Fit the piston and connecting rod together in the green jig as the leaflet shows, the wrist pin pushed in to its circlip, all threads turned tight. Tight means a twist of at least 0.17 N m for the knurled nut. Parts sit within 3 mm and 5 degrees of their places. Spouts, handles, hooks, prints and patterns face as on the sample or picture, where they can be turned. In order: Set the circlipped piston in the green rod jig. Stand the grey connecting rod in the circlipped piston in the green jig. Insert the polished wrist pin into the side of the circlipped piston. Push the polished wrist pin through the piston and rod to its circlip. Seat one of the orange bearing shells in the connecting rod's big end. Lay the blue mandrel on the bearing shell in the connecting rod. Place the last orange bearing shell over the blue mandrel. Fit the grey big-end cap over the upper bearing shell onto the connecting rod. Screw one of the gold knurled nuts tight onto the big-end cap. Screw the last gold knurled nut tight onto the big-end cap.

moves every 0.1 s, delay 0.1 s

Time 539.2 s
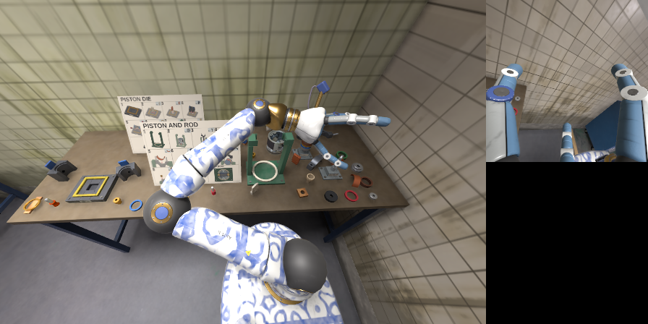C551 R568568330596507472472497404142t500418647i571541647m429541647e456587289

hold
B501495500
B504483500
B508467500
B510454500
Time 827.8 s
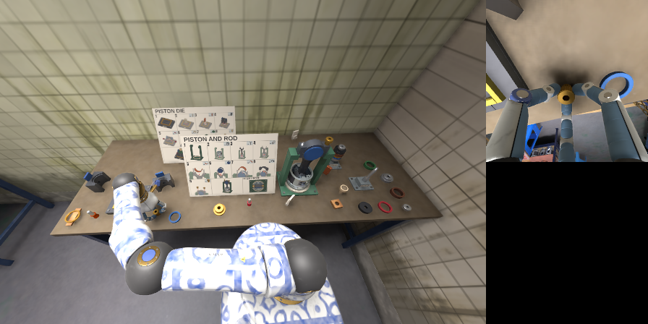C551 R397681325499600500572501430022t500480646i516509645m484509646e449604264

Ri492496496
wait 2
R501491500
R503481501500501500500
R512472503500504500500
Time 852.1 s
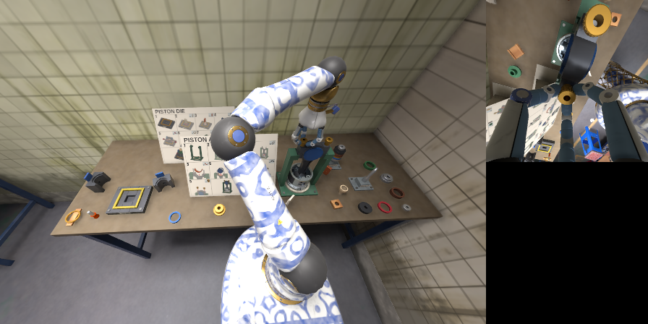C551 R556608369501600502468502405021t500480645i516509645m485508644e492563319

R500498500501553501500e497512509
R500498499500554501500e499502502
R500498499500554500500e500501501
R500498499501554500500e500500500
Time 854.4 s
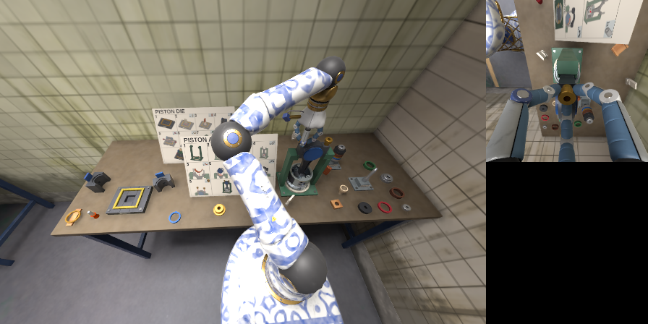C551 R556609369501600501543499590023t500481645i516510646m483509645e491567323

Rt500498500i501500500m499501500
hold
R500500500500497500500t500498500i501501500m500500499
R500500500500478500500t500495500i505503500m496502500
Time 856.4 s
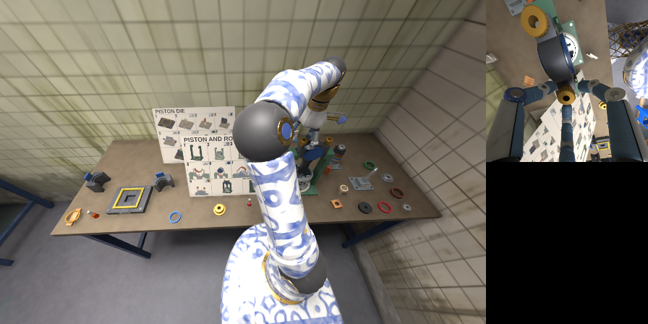C551 R556608369501600502445502417040t500472646i525514647m476514646e506543303

R500500500499446499500e501500500
R500499500499446499500e501500499
R500499500500446500500e500500501
R500500500499446500500e501499500
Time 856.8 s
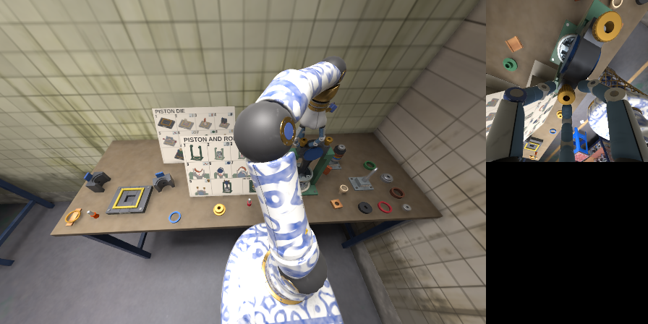C551 R556608369501600501520501402040t500472646i525514647m476514646e506543303

R500500500499446500500e503498499
R500500500499446500500e502499499
R501499500500446500500e499501501
R500500500499446500500e499501501
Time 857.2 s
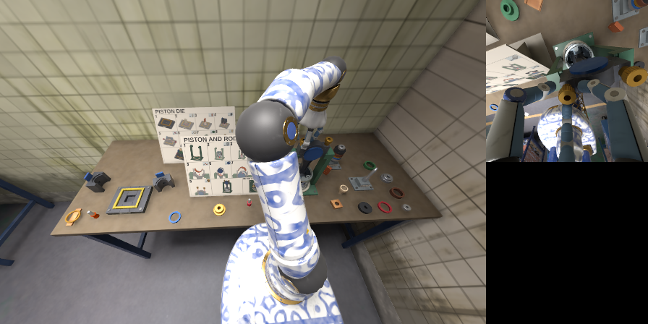C551 R556608369501600501584500446040t500472646i525514647m476514646e507543303

R500500500499446500500t500502500i497499499m501499500e501500500
R500500500499446500500i496498499m502499500
R500500500499449500500t500507498i490495496m509495497e514491491
R501499500500468500500t500501500i499500500m500500501
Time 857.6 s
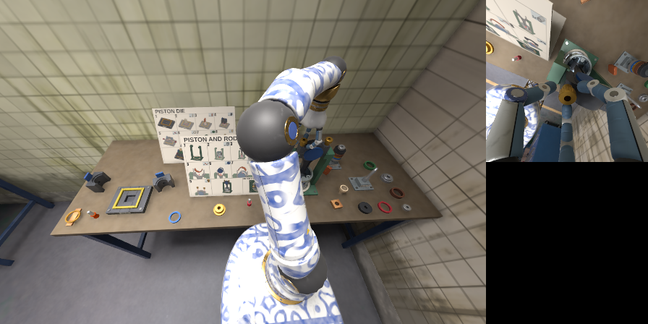C551 R555608369501600501598499522037t500474646i522513646m477513646e510541301

R500500500500488500500t500506498i493496498m507496498
Rt500510497i488493495m512493495
Rt500511496
Rt500510496i486492492m513493493
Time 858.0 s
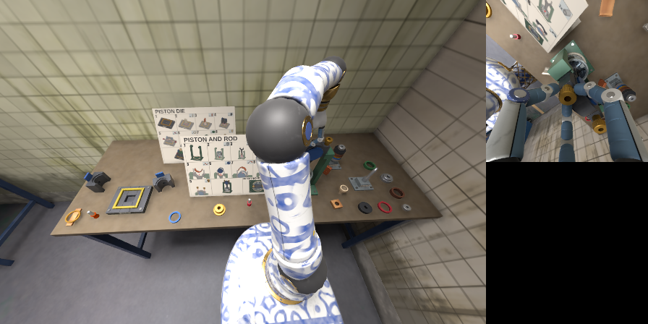C551 R556608369501600501592499540023t500481644i517510645m484509644e511540300

Rt500505498i490494495m508496496
Rt500505498i489494495m509495496
Rt500506498
Rt500506497m509495495
Rt500507497i488493494m510495495
R500499500500504500500t500509496i485492492m513493493
R500499500500522500500t500513494i481489489m517491490
R500499500501542500500t500514493i480489488m518490489
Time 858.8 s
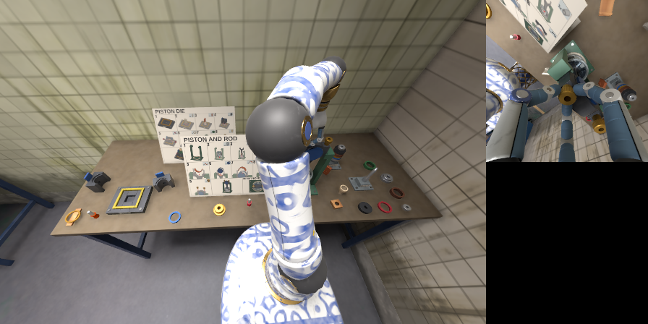C551 R556608369501600501594499535022t500481644i517510645m484509644e510541301

R499499500501552500500t500515492i478488486m519489487e479514513
R500499499501554500500t500517491i476487484m522488485
R500499500501554500500m521488486
R500499500501554501500e482519517
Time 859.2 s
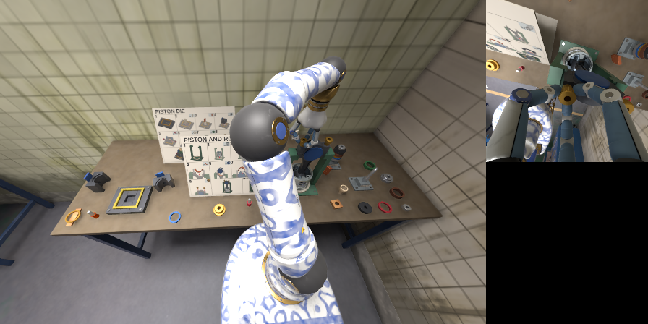C551 R556609369501600501592500461021t500482644i516510645m485509644e501547307

R500498500501554501500
R500498499500554500500
R499499499501554500500
R499498499501554500500e487522517
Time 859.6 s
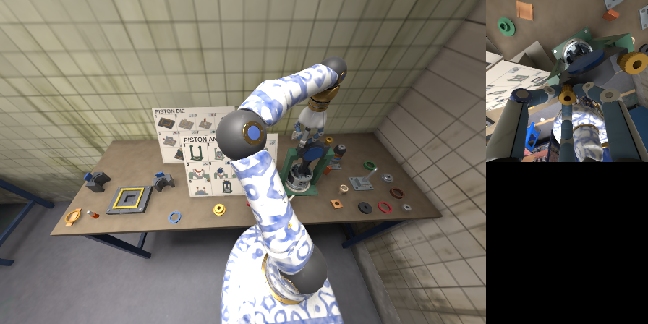C551 R556609369501600502537501407021t500482644i516509645m485509644e495555314

R499498499501554501500
R500498500500554501500
R500498499500554501500
R500498499500554500500e496512509
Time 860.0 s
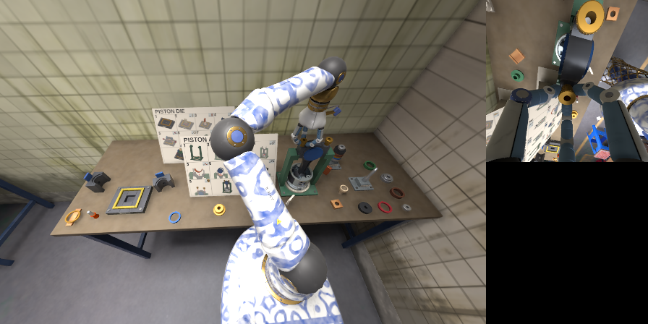C551 R556609369501600502460502409021t500482644i516509644m485509644e491564321

R500498499501554500500e498508505
R500498499501554500500e499503502
R499498499501554501500e501498498
R499498499501554501500e500499500
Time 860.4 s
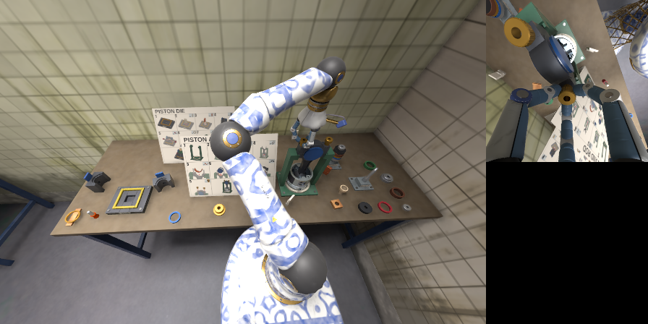C551 R556609369502600502407502465021t500481644i516509644m485508644e491566322

R499498499501554501500e500501501
R500498499500554500500e501498499
R500498499500554500500e501500500
R499498499501554501500e500500501
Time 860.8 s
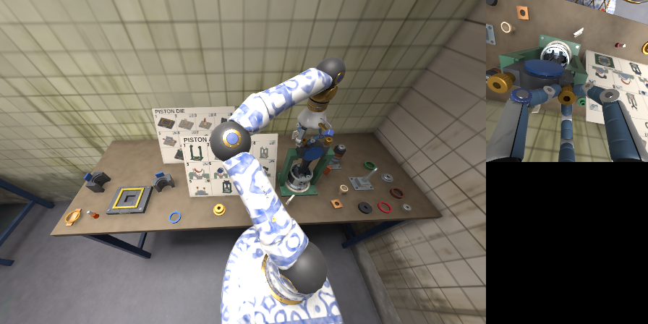C551 R556609369502600501409501542021t500482644i516509644m484509644e491566322

R499498499501554501500e501497499
R499498499501555501500e502495497
R499498499501555500500e501500500
R499498499501554500500i474493485m518484487e500500500
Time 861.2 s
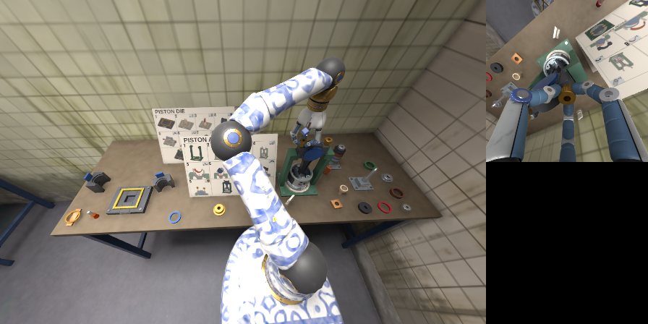C551 R556609369501600501466500594021t500482644i518505644m487513644e491566322

R498498500501554501500i472495485m516481487
R499498500501551501500i472499485m514478486
R500498500500533500500i472502486m513474486
R500498499500513500500i474505487m512471485
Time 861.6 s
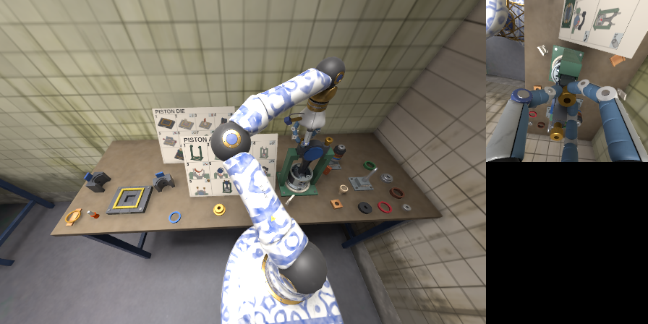C551 R555609369501600501538499593019t500483644i515499643m490518643e490570325

Ri475507489m510469486
Ri476509489m509467485
R500500499500500500500t501515491i476510489m509466485
Rt501515491i476512489m509465484
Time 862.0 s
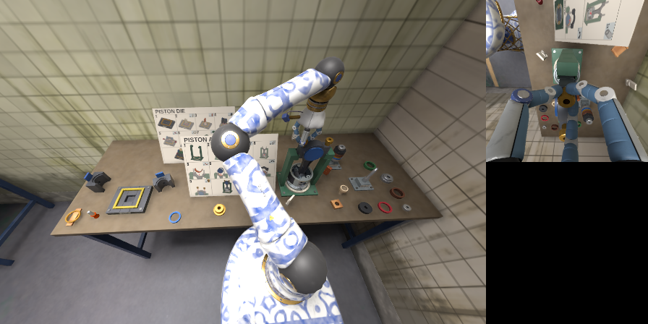C551 R555609369501600501542499591018t500483643i514499642m490518643e490571325

R501499499
Rt501515492i476513490
hold
Rt501510495i485504494m510476490
Rt500502499i496502499m502495499
Rt500499500i501500500m500501500
Rt500499500i501501500m499500500
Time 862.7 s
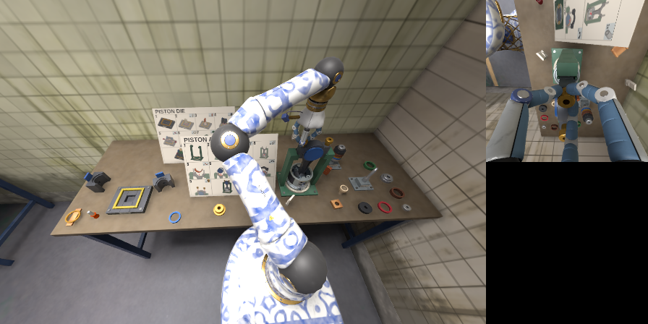C551 R555609369502600501542499591021t500483643i515500643m489520644e490571325

Rt500498500i501502500m497500500
hold
hold
Ri499502499m498499500
